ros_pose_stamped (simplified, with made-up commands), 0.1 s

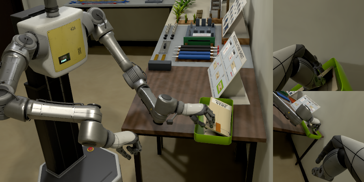R 699 -264 147, 10 22 -97, 41 88 24, 5, tips 16 36 135, 17 66 135, 7 47 80, -11 43 71. L 820 158 71, 44 36 -82, -77 -32 -56, 10, tips 16 -33 135, 25 -58 135, 7 -60 136, -11 -56 131. Base. Camera 1364 -1026 1000, -55 68 -49, 80 60 -7
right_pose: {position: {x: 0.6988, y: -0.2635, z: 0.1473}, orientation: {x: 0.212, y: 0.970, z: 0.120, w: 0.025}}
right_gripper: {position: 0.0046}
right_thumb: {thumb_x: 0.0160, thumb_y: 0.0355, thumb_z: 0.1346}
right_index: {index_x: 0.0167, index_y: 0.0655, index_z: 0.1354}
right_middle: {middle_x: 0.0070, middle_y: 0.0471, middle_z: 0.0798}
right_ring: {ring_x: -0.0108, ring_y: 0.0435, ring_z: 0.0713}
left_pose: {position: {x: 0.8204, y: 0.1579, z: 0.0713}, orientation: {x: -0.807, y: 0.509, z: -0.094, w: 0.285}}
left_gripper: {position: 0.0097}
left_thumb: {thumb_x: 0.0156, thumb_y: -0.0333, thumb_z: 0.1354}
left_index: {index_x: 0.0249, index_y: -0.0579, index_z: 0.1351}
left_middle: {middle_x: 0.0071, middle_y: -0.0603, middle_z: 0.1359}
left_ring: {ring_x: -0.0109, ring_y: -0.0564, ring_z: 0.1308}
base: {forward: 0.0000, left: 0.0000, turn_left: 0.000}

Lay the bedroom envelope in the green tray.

right_pose: {position: {x: 0.6989, y: -0.2635, z: 0.1474}, orientation: {x: 0.212, y: 0.970, z: 0.120, w: 0.025}}
right_gripper: {position: 0.0051}
right_thumb: {thumb_x: 0.0157, thumb_y: 0.0347, thumb_z: 0.1346}
right_index: {index_x: 0.0161, index_y: 0.0657, index_z: 0.1354}
right_middle: {middle_x: 0.0069, middle_y: 0.0472, middle_z: 0.0791}
right_ring: {ring_x: -0.0108, ring_y: 0.0435, ring_z: 0.0708}
left_pose: {position: {x: 0.8203, y: 0.1586, z: 0.0690}, orientation: {x: -0.809, y: 0.509, z: -0.089, w: 0.281}}
left_gripper: {position: 0.0089}
left_thumb: {thumb_x: 0.0156, thumb_y: -0.0323, thumb_z: 0.1354}
left_index: {index_x: 0.0249, index_y: -0.0589, index_z: 0.1351}
left_middle: {middle_x: 0.0071, middle_y: -0.0613, middle_z: 0.1359}
left_ring: {ring_x: -0.0109, ring_y: -0.0574, ring_z: 0.1308}
base: {forward: 0.0001, left: -0.0001, turn_left: 0.000}
